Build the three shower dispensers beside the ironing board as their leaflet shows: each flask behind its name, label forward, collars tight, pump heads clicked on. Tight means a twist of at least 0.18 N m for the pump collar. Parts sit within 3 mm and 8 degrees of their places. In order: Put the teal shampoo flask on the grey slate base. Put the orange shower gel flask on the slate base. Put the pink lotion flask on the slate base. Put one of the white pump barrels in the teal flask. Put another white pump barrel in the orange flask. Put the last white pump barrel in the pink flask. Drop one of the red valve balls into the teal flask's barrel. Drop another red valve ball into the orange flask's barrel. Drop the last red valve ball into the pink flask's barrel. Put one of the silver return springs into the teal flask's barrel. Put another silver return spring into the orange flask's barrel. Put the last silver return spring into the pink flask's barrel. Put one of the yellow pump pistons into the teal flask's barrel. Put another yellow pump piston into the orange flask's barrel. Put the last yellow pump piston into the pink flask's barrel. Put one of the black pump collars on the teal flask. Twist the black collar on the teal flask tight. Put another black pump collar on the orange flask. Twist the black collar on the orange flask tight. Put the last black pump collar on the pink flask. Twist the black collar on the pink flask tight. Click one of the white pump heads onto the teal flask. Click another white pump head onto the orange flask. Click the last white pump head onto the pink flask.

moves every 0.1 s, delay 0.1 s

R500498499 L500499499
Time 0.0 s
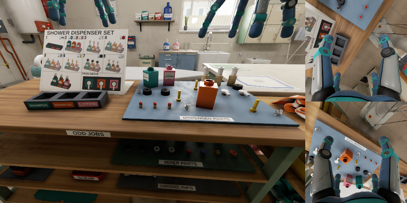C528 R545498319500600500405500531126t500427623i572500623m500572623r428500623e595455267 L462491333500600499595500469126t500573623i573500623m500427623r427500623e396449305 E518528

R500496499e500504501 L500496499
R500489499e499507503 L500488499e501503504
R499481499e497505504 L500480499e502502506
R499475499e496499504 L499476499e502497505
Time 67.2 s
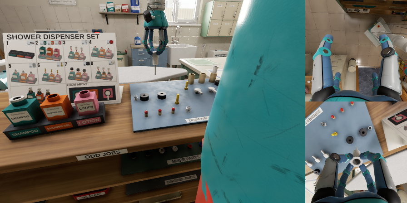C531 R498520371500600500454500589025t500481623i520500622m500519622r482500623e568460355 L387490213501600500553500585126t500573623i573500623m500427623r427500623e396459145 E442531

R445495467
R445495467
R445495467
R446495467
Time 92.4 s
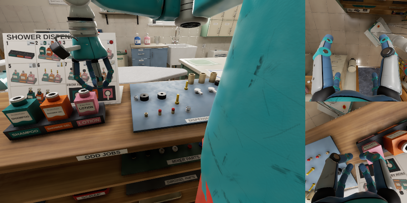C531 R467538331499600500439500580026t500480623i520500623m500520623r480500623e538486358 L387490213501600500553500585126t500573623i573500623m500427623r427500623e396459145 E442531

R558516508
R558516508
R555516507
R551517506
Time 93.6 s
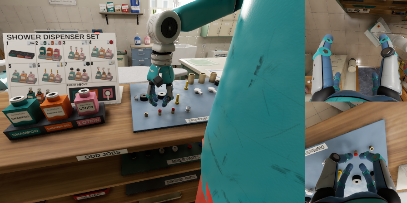C531 R507554337500600500440500580026t500480623i520500623m500520623r480500623e573475354 L387490213501600500553500585126t500573623i573500623m500427623r427500623e396459145 E442531

R502518501
R501520501e495510501
R501517500e496511500
R500509499e499508500
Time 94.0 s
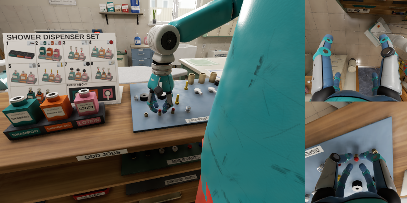C531 R508562337500600500440500580026t500480623i520500623m500520623r480500623e572480355 L387490213501600500553500585126t500573623i573500623m500427623r427500623e396459145 E442531

R501502499e499502500
hold
hold
Rt500504500i496500500m500496500r503500500
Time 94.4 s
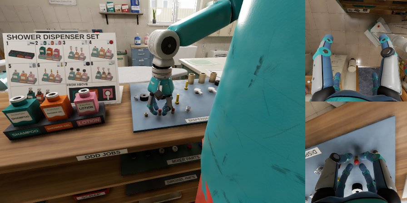C531 R508563337500600500440500580026t500480623i520500623m500520623r480500623e572480355 L387490213501600500553500585126t500573623i573500623m500427623r427500623e396459145 E442531

R500499500t500511500i489500500m500489500r511500500
Rt500503499i495500498m500494498r505500498
Rt500502500i498500500m500497500r502500500
Rt500504500i496500500m500496500r504500500
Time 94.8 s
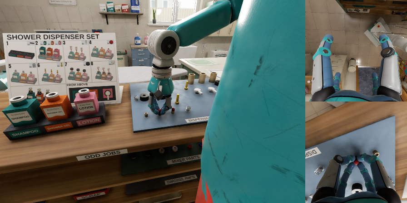C531 R508563337500600500440500580013t500486623i513500622m500513622r487500622e572480355 L387490213501600500553500585126t500573623i573500623m500427623r427500623e396459145 E442531

Rt500504501i497500501r502500501
Rt500504500i496500500m500496500r504500500
Rt500502498i497500498m500496497r502500498
R500497500t500504497i494500496m500493496r506500497
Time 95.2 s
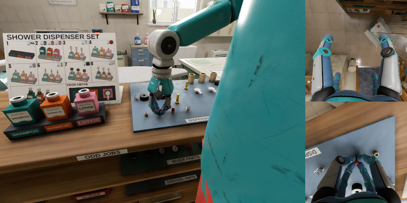C531 R508563337500600500440500580009t500489624i512500623m500511624r489500623e571480355 L387490213501600500553500585126t500573623i573500623m500427623r427500623e396459145 E442531

R496486500i495500497r504500498
R489475499t500503499i497500498m500496498r502500499
R473470497r502500499
R457470495
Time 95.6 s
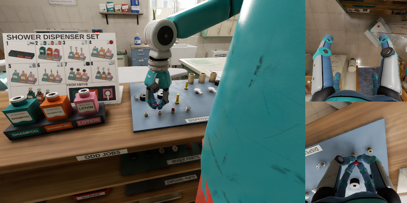C531 R502555337500600500439500580008t500489623i511500622m500511623r489500622e568479356 L387490213501600500553500585126t500573623i573500623m500427623r427500623e396459146 E442531

R447472494
R443474493
R442474493
R442474493
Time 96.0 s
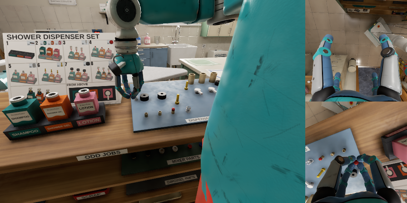C531 R477543334500600500439500580008t500489623i511500622m500511623r489500622e546486358 L387490213501600500553500585126t500573623i573500623m500427623r427500623e396459145 E442531

R441477493
R440479493
R440481493
R440483493
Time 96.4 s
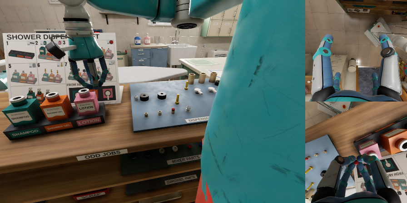C531 R451534331501600500439501580008t500489623i511500622m500511623r489500622e520487353 L387490213501600500553500585126t500573623i573500623m500427623r427500623e396459145 E442531

R443485493
R448489493t500504498i496500499m500495498r503500499
R461498495i495500498m500494497r504500498
R475505497t500504497
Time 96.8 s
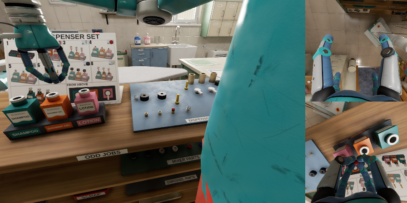C531 R428532328501600500439500579008t500490623i511500623m500511623r489500622e499484343 L387490213501600500553500585126t500573623i573500623m500427623r427500623e396459145 E442531

R489505499t500503498i496500498m500495497r503500498
Ri497500498m500496498r502500499
R501499500
hold
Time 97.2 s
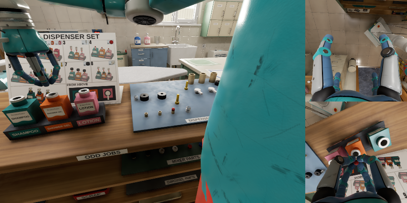C531 R425533328500600500439500580008t500489622i511500622m500511623r489500622e497485341 L387490213501600500553500585126t500573623i573500623m500427623r427500623e396459145 E442531

R501500500
R502506500
R502512499
R502514499
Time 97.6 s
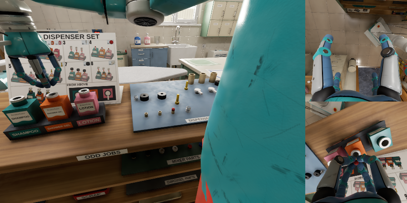C531 R426536328500600500439500580008t500489622i511500622m500511623r489500622e497486341 L387490213501600500553500585126t500573623i573500623m500427623r427500623e396459145 E442531

R501512499
R501507499
hold
hold
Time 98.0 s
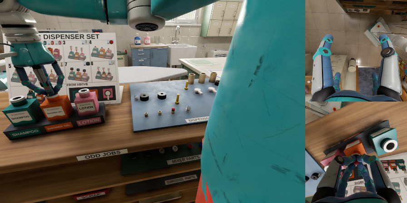C531 R426539328500600500439500580008t500489622i511500622m500511623r489500622e497488340 L387490213501600500553500585126t500573623i573500623m500427623r427500623e396459145 E442531

hold
Rt500502499i498500499m500498499r501500499
Rt500501500i499500500m500499500r501500500
Rt500498500i502500500m500501500r498500500
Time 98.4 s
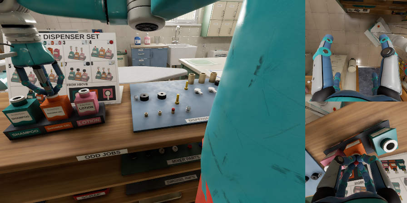C531 R426539328500600500439500580009t500489623i511500622m500511623r489500622e497488340 L387490213501600500553500585126t500573623i573500623m500427623r427500623e396459145 E442531

Rt500497500i503500500m500503500r497500500
R501498500t500496500i504500500m500504500r496500500
Rt500494500i506500500m500507500r494500500
Rt500495500
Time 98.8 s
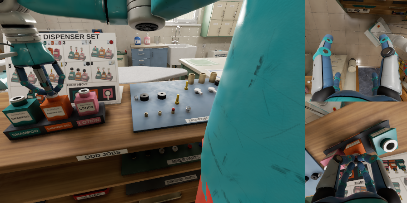C531 R426539328500600500439500580017t500485623i515500622m500515623r485500622e497488340 L387490213501600500553500585126t500573623i573500623m500427623r427500623e396459145 E442531

Rt500496500i504500501r496500501
hold
hold
R503492499m500501500r499500500e501493503
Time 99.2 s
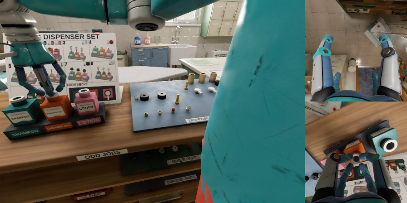C531 R426539328500600500439500580025t500481623i519500623m500519623r481500623e497488340 L387490213501600500553500585126t500573623i573500623m500427623r427500623e396459145 E442531

R506480500
R518475502
R537481504
R552493506
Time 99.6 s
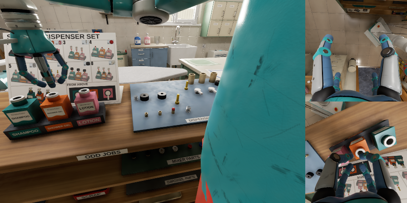C531 R434531329500600501439499580025t500481623i519500623m500520623r481500623e505484346 L387490213501600500553500585126t500573623i573500623m500427623r427500623e396459146 E442531

R559504507
R561510506
R562512506
R562512507
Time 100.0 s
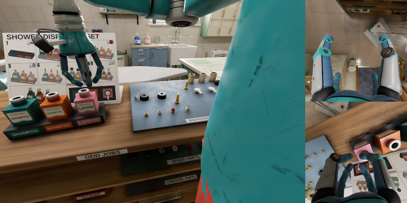C531 R463536333500600500439499580025t500481623i519500623m500520623r481500623e528486356 L387490213501600500553500585126t500573623i573500623m500427623r427500623e396459145 E442531

R562513507
R561513506
R561513506
R561514507e560473495
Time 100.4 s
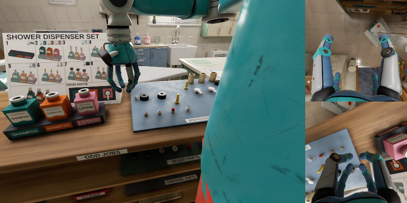C531 R486541335500600500440500580025t500481623i519500623m500520623r481500623e555482358 L387490213501600500553500585126t500573623i573500623m500427623r427500623e396459145 E442531

R561514507
R559514506
R555514506
R544515505
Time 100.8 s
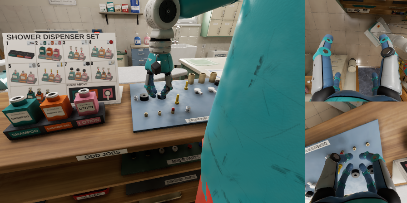C531 R512548338500600500440500580025t500481623i519500623m500520623r481500623e577466352 L387490213501600500553500585126t500573623i573500623m500427623r427500623e396459145 E442531

R529517503
R516514502
R507507501
hold
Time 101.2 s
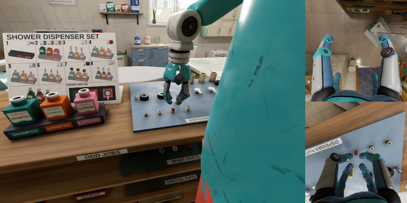C531 R520554339500600500440500580025t500481623i519500623m500520623r481500623e581462350 L387490213501600500553500585126t500573623i573500623m500427623r427500623e396459145 E442531

hold
hold
R499508501
R498518501
R499521500
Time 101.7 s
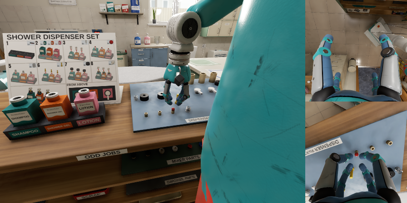C531 R520558339500600500440500580025t500481623i519500623m500520623r481500623e580466351 L387490213501600500553500585126t500573623i573500623m500427623r427500623e396459145 E442531

R500517500
R500509500
hold
hold
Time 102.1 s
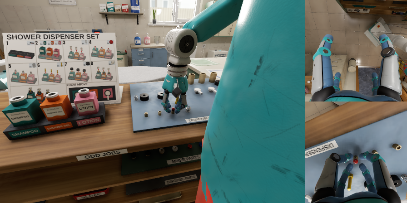C531 R519563339500600500440500580025t500481623i519500623m500520623r481500623e580470352 L387490213501600500553500585126t500573623i573500623m500427623r427500623e396459145 E442531

hold
Rt500508500i491500500m500492500r508500500
R501499500t500503500i497500499m500498499r502500499
Rt500504498i492500497m500493497r507500497
Rt500504500i494500500m500495500r505500500
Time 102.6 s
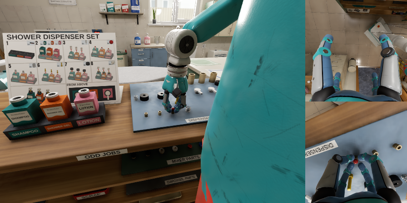C531 R520563339500600500440500580015t500486622i513500622m500514622r486500621e580470352 L387490213501600500553500585126t500573623i573500623m500427623r427500623e396459145 E442531

Rt500503501i497500501m500498501r502500501
Rt500502501i497500501m500498501r502500501
Rt500502500i501500500m500496500r504500500
Rt500503498i495500497m500496498r504500498
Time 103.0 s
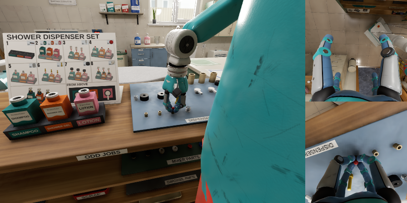C531 R520563339500600500440500580010t500488623i511500623m500512623r488500623e580470352 L387490213501600500553500585126t500573623i573500623m500427623r427500623e396459145 E442531

Ri494500497m500496498
Rm500497498
R498492499i495500498
R493480499
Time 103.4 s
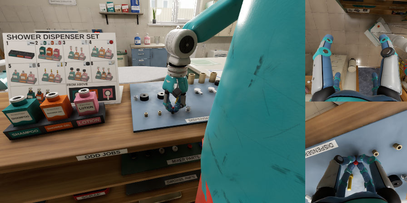C531 R519562339500600500440500580009t500489622i510500623m500511622r488500622e580470352 L387490213501600500553500585126t500573623i573500623m500427623r427500623e396459145 E442531

R479472499i496500498
R460471497
R446474496
R439476496
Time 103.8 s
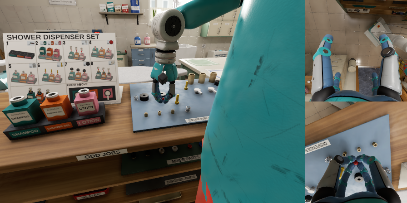C531 R504550339500600500440500580009t500489622i510500623m500511622r488500622e571475355 L387490213501600500553500585126t500573623i573500623m500427623r427500623e396459145 E442531

R438476496e444527511
R438475495i495500498r504500498
R438475495
R438475495m500497498
